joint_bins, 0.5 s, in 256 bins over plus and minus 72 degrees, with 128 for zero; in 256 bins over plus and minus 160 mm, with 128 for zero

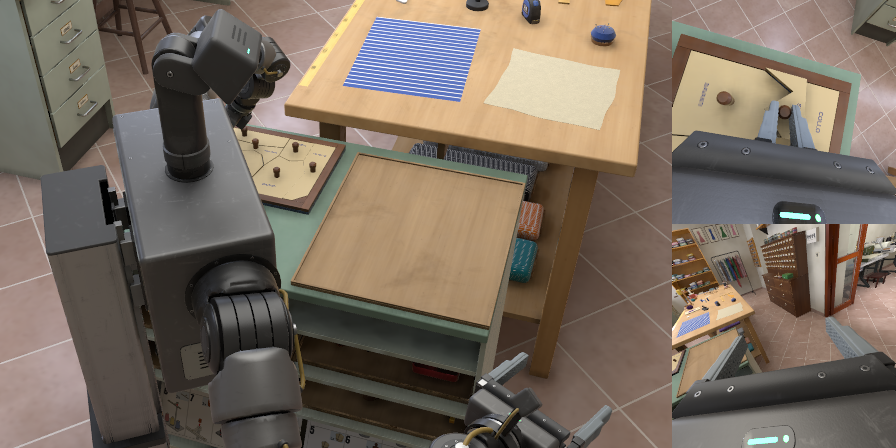R joints -9 56 64 136 -67 9 -86, 423 -439 1248, 88 46 -14, 47 -88 1, 110. L joints 64 75 -106 51 -74 -9 37, 200 825 850, -48 32 -81, 56 83 0, 16. Torso joints 789. Base. Camera -38 -1000 2087, 22 73 -65, 96 -30 0

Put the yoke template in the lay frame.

128 128 128 128 128 128 129 255 132 125 117 124 131 135 128 0 126 128 128 128
